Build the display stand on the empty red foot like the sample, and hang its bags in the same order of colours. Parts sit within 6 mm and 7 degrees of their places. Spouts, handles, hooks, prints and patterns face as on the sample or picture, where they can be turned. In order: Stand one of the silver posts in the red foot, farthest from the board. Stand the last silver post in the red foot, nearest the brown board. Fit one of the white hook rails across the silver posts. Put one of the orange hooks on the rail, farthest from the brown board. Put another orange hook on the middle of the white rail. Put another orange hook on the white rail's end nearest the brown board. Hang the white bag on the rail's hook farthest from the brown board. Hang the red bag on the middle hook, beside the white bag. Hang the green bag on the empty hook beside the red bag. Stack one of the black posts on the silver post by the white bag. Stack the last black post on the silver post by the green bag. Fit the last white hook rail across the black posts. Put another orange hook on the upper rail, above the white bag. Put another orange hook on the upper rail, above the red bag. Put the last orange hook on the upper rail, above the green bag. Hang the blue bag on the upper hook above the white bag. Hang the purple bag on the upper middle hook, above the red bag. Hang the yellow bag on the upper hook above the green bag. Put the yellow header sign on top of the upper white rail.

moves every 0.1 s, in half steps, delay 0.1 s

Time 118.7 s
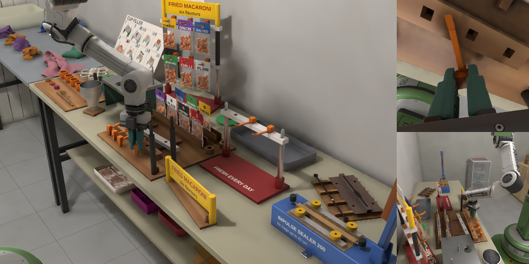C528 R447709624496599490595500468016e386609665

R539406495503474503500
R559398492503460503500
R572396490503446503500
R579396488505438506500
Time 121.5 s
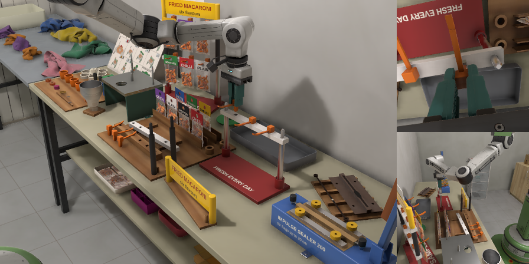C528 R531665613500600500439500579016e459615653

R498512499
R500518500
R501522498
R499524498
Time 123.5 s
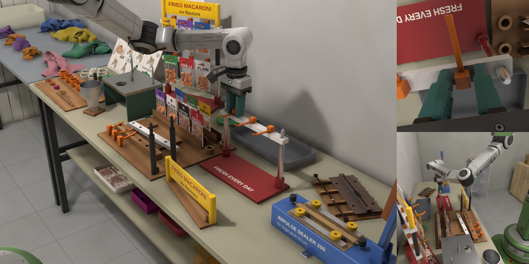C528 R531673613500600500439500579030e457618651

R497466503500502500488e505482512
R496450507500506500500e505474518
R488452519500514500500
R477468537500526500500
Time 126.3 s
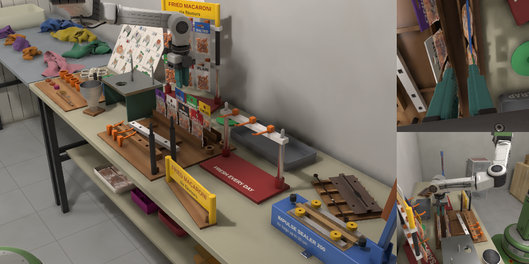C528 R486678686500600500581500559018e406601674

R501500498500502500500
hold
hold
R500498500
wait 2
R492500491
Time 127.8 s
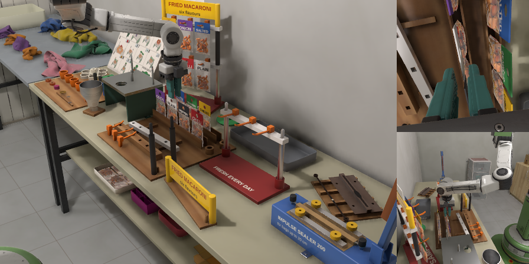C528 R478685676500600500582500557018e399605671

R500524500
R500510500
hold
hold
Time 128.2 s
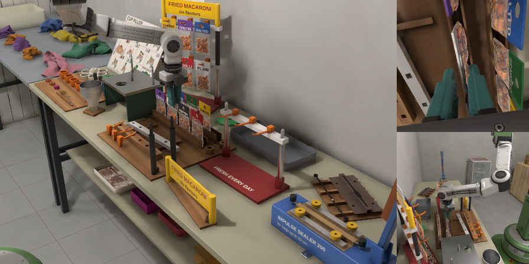C528 R478692676500600500582500557018e400608669

R500498500500500500497
hold
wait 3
R500500500500500500497
hold
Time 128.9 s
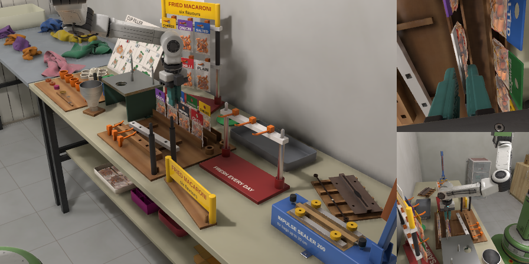C528 R478691676500600500582500557015e400608670

R500498500500500500497
hold
R500498500500500500497
hold
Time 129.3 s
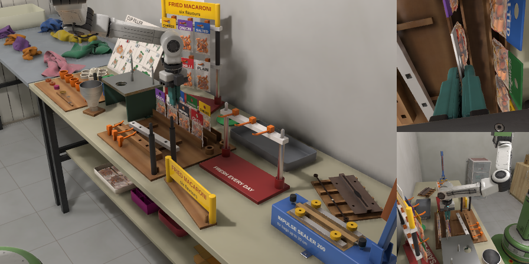C528 R478691676500600500582500557007e400608670

hold
hold
R500500500500500500497
hold
hold
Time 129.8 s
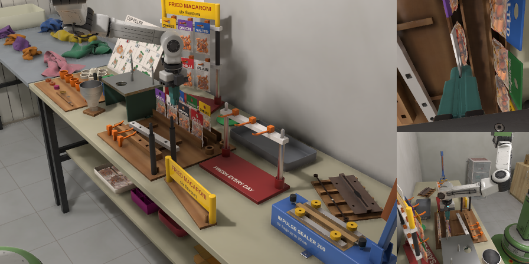C528 R478691677500600500582500557001e400607670

R501488498
R501470498
R500442500
R498418499
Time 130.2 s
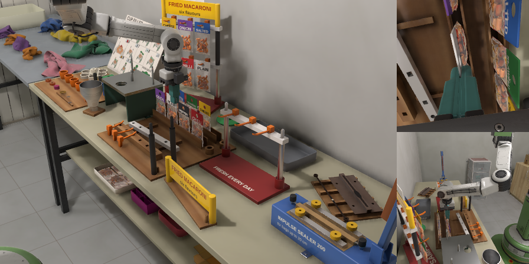C528 R479688676500600500582500557001e399606670

R499400502e487448521
R500392500e491442522
R502388494e496444522
R505394485e501448519
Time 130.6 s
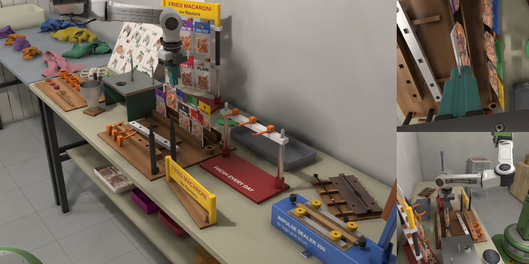C528 R478668677500600500582500557001e397596674

R513410468500498500500
R523430450
R531460430
R535482415
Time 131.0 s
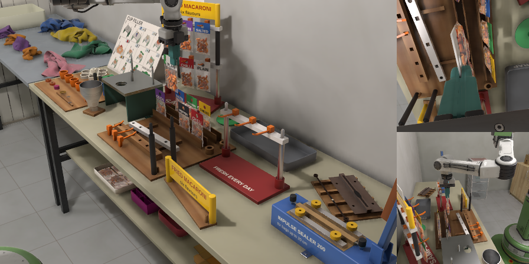C528 R481649670500600500581500558001e399588678

R541494402e565510505
R542498398e572512502
R543500396e582516497
R543500396498498499500e586518492
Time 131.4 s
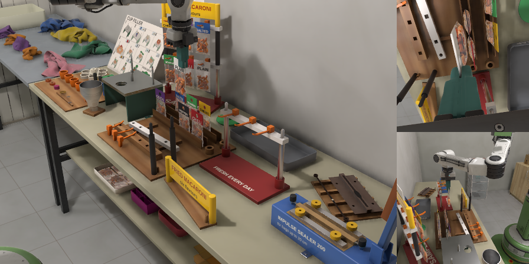C528 R489647650500600500581500558001e412589679

R545500396
R544500398
R543500396
R543498396
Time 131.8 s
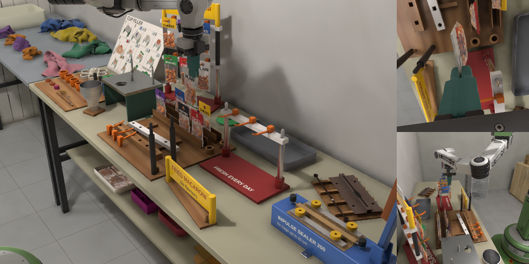C528 R499647628500600500581500559001e431593676

R543500396500498500500e604510460
R545500396e603508453
R545500396e599508446
R544500398e595508440
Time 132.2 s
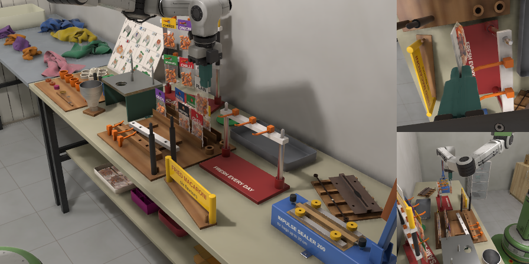C528 R508647606500600500580500560001e453596667

R542500398e590506435
R544504398e583508429
R549518404498498499500e574510426
R556536414
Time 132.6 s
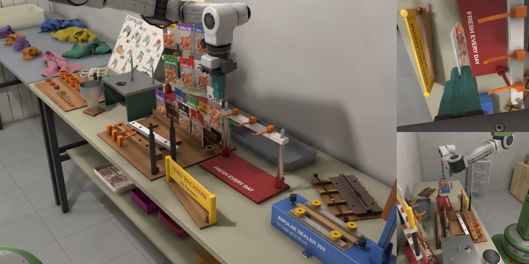C528 R518647584500600500580500560001e473597653

R562554431
R566568446
R566574461
R560572474
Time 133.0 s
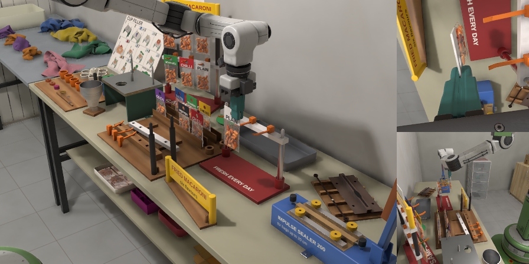C528 R531658568500600500580501560001e485601637

R544554486
R526532495501498498500
R515516500
R508506500
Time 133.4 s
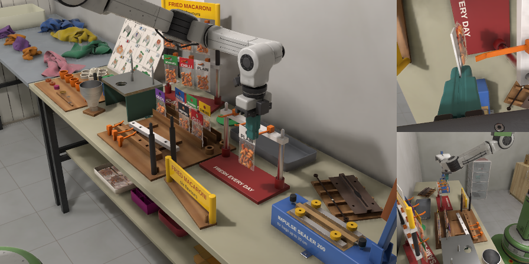C528 R540670564500600500579500561001e488605628

hold
hold
hold
R505502504
R510504507e504492499
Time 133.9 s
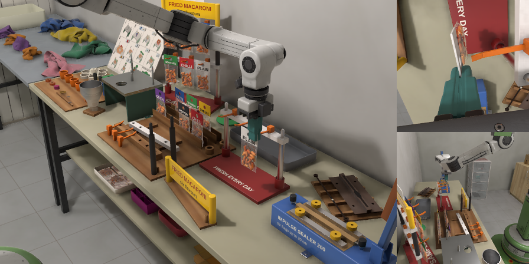C528 R541670564500600500579500561001e488605628

R514504510
R517504513
R517506513
R517508513
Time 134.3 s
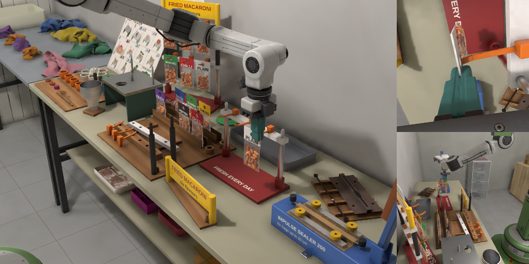C528 R543671566500600500579500561001e489604628

R517508513
R519506514
R519504514
R517504513
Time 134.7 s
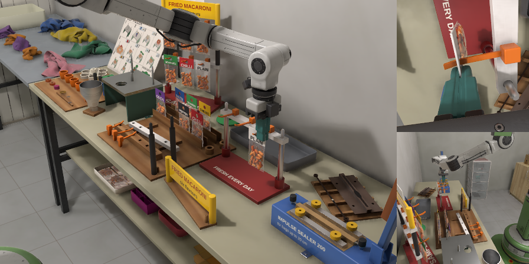C528 R548673569500600500579500561001e489604627

R514506510
R510504507
R505502504
hold
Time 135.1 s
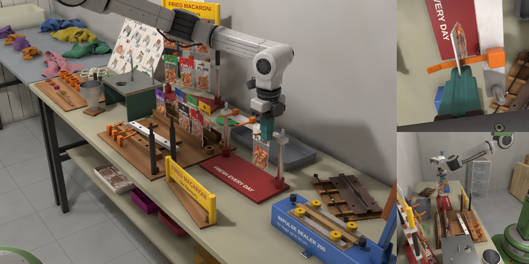C528 R551674572500600500579500561001e490604626

hold
hold
R500500500500500500510
R500500500500500500509
hold
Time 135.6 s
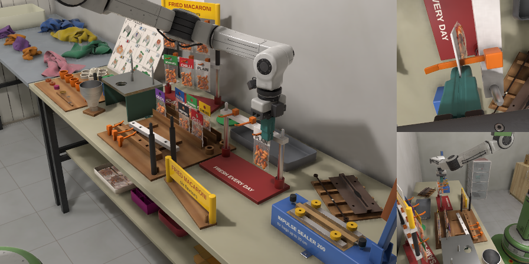C528 R551674572500600500579500561001e490604626

hold
hold
hold
R498496499
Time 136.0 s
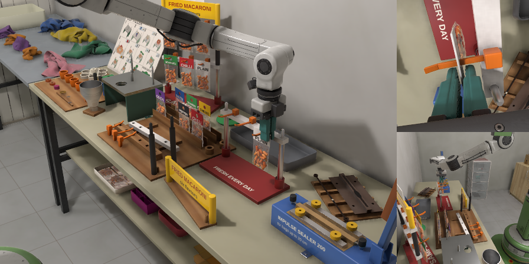C528 R551674572500600500579500561010e490604626

R498486499
R499472502500500500508
R499452504
R495440511e503470524
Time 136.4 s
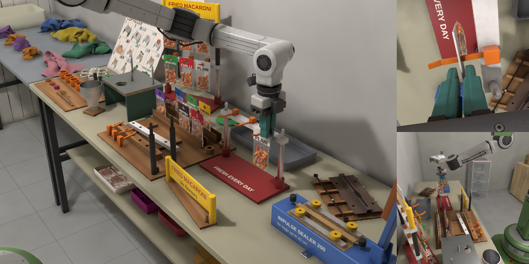C528 R551670572500600500579500561010e490603627

R485450529500502500500
R475472549
R463490570
R453498588
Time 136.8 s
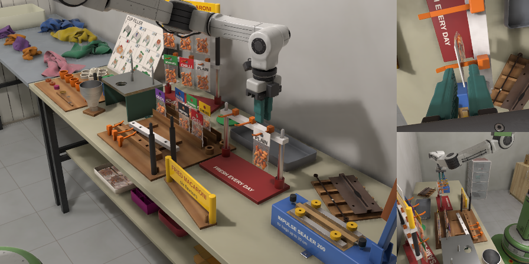C528 R547662579501600500580500560018e488599635

R448500597500502500500e433504578
R450498600e429498577
R447498601e427498570
R447500601499502502500e423498565
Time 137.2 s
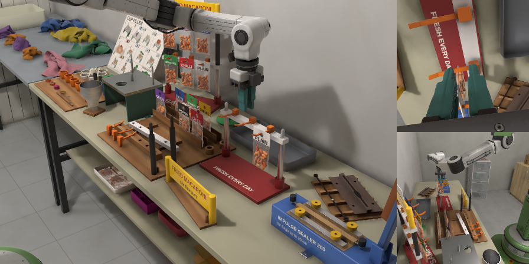C528 R537662600501600500580499560018e474600651

R447500601
R449500602
R447502601
R448506599502502501500e421492543
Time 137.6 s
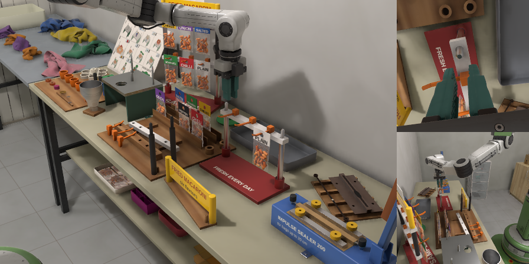C528 R525662622501600499581500559018e456600664

R450520598e425494534
R452538592e426504524
R457554583
R463564570500502500500
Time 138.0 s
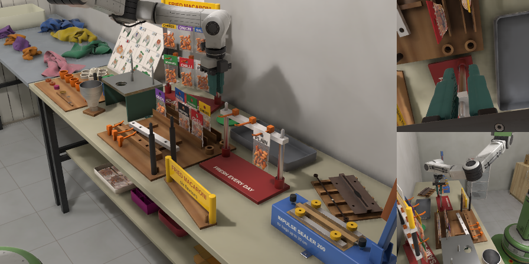C528 R515668642501600500581500558018e440599671

R475552549
R485532529
R492514514
R496506505
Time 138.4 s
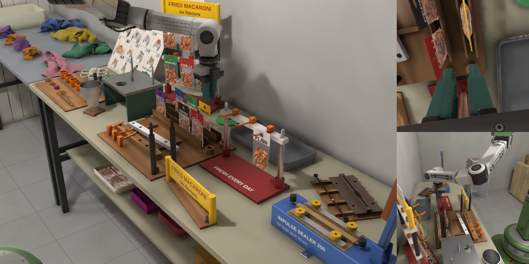C528 R510677652500600500582500557018e431603672

hold
R500500500
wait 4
R501498498
hold
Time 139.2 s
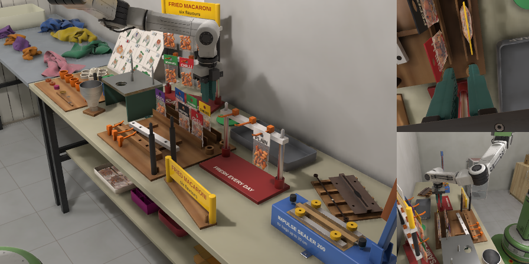C528 R510678652501600500582500557018e430604672

hold
hold
R495500490
R485500479
R475504465
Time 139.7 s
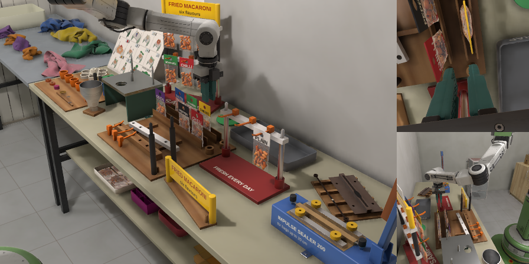C528 R510678651501600500582500557018e430604672

R468510459
R471524462
R479538473499500502500
R490550485e501518490
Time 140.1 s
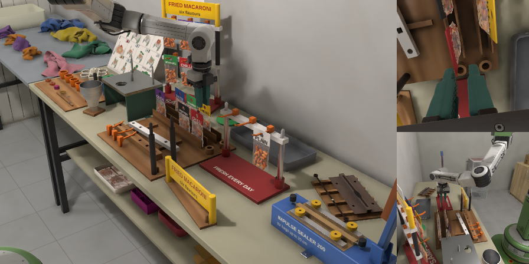C528 R504680644501600500582499557018e426607671

R497550495
R500538500
R500524500
R500510500
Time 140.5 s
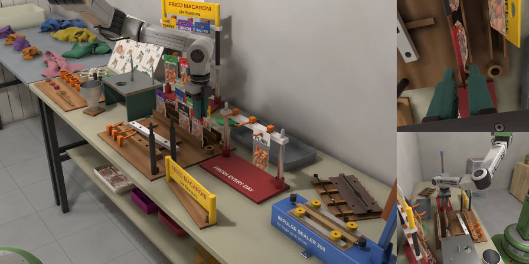C528 R503690642500600500582501557018e427611668

hold
hold
R498500499500500500497
hold
R500498500
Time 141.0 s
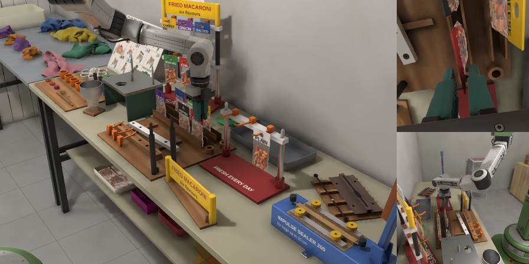C528 R502692642500600500582500557018e427611668

R500498500500500500497
R500498500500500500497
R500500500500500500497
R500500500500500500497
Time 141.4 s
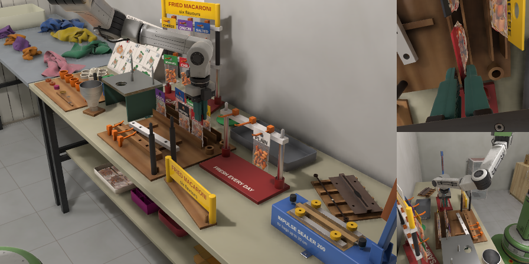C528 R502691642500600500582500557010e427611668

hold
R500500500500500500497
hold
hold
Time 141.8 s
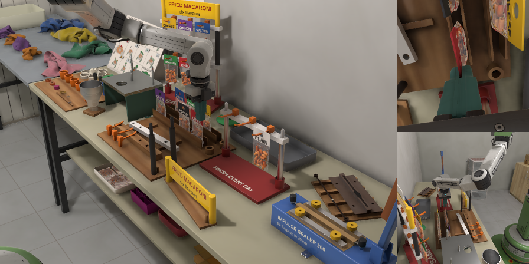C528 R502691642500600500582500557001e427611668

hold
R500498500500500500497
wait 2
R498500499
hold
R501494498
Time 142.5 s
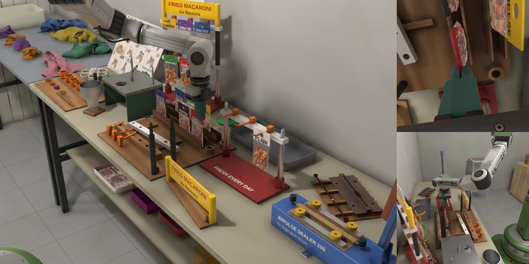C528 R502691642500600500582500557001e427611668

R501482498
R500462500
R500438500
R502420494
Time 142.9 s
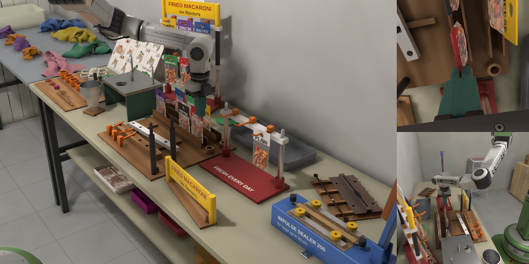C528 R502686642500600500582500557001e426610669

R503414484
R503426470500498500500
R504446451
R508468431e539494495
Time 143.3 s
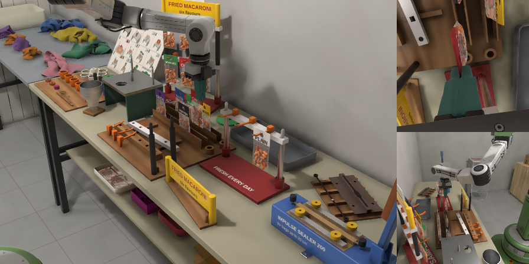C528 R503669637500600500581500558001e427603672

R509488413
R510498401500498500500
R511500397
R517498399
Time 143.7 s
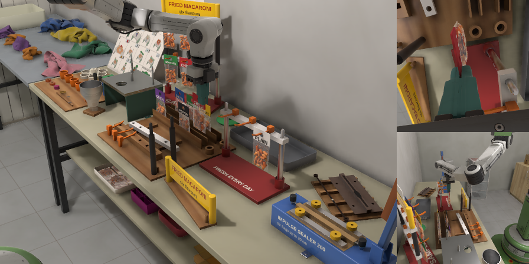C528 R505667619500600500581500559001e437605669

R524500403
R535500408500498500500
R546500414e584508449
R559500421e585500446
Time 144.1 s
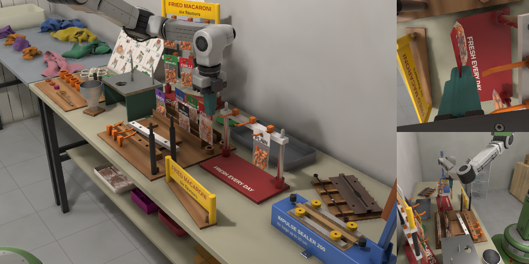C528 R511667598500600500580500560001e453610660

R565500429e580498442
R562502439e568498445
R552508451498498499500e553498453
R539512466e535502465
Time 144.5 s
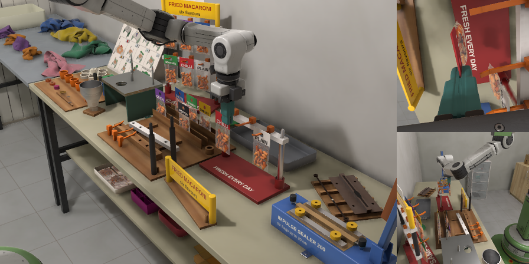C528 R524667584499600500580500560001e470609648

R525516478
R512514489
R506508495
hold
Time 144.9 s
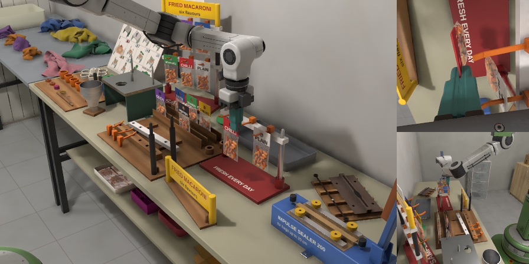C528 R529670580500600499580501560001e475610643

hold
hold
R505500504501498498500
R510502507
R514502510
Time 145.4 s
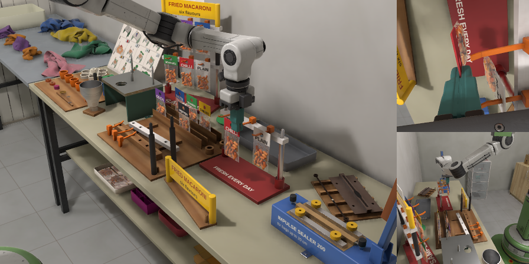C528 R530671580501600500579500561001e475610642

R515502513
R517504513
R519508514502500501500
R519508514
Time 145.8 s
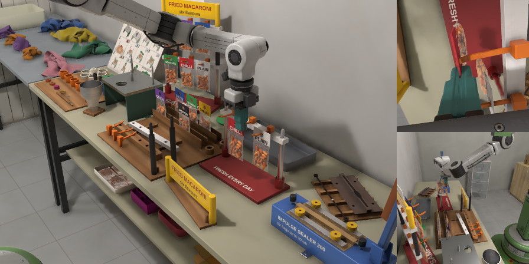C528 R533672583500600500579500561001e475610642

R519506514
R517506513
R517506513
R514506510
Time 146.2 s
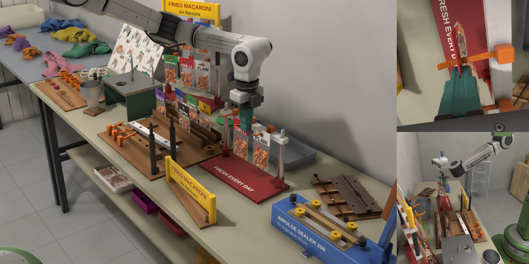C528 R537673586500600500579500561001e476609642

R510504507
R505502504
hold
hold
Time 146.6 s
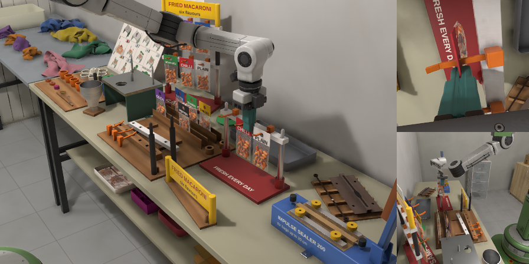C528 R539674587500600500579500561001e477609641

R500500500500500500510
R500500500500500500509
hold
hold
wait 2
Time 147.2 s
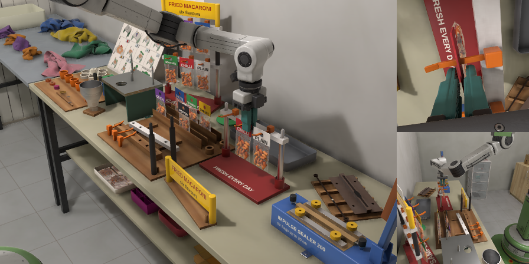C528 R539674587500600500579500561010e477609641

R498498499
R498488499
R499474502500500500508
R499454504
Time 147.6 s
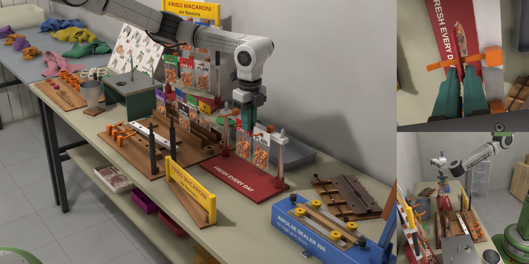C528 R539673587500600500579500561010e477609641

R496442507e503472518
R486450519e492474527
R473468536500502500500
R458486557
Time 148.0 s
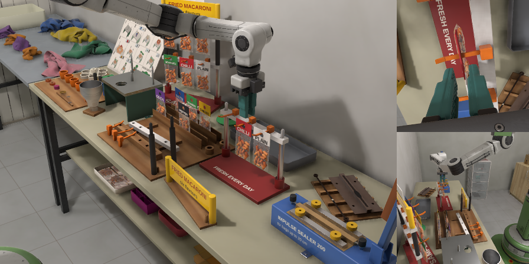C528 R537663590501600500579499561018e477604645

R449496573
R443500581
R439500586499502502500e420498560
R439498588e417492557
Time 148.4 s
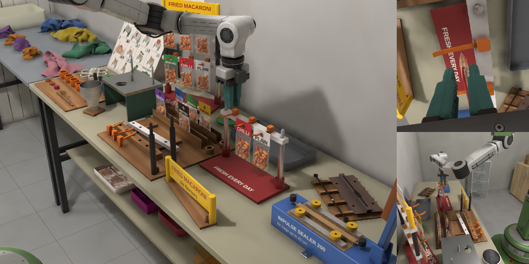C528 R526662606501600500580499560018e464605656

R441498589e414492550
R439500586e412494543
R439500588e410492538
R439498588500502500500e409488534
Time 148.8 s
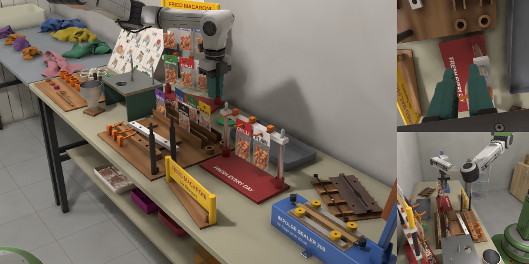C528 R513662625500600500580500560018e445604667

R439498588
R439500586
R439500588
R439504588501502502500
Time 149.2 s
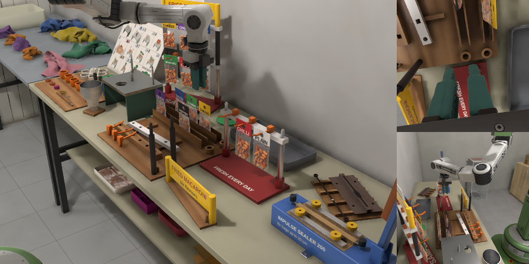C528 R500661644501600500581500559018e425601673

R439510586
R442526583e427490501
R445540580e433498495
R453554569e446508491
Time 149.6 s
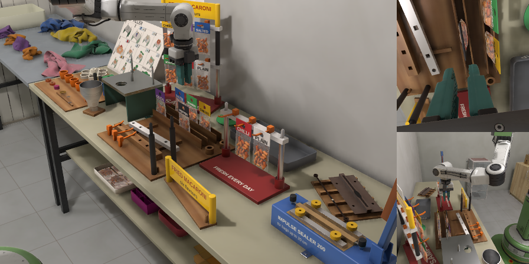C528 R487665662500600500581500558018e408599675

R460560557500502500500
R472548540
R483528524
R492514512
